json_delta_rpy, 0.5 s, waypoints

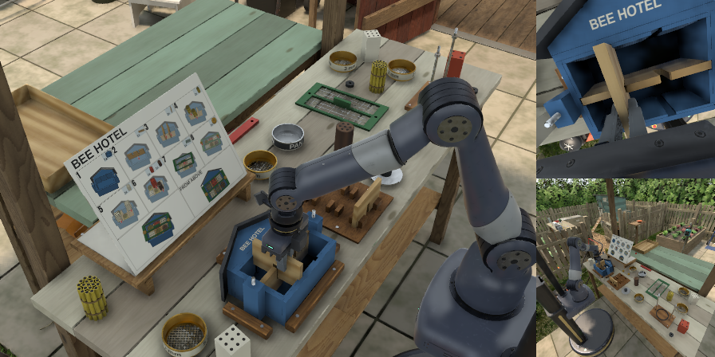R 459 225 113, 0 -1 -100, -5 -100 1, 11. Base. Camera 36 963 1139, 39 -62 -67, -85 -53 0

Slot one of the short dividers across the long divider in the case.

{"arm": {"position": {"x": 1.2, "y": 0.3, "z": -41.3}, "rotation": {"roll": -0.2, "pitch": 0.1, "yaw": 0.1}, "grip": 0.06}}
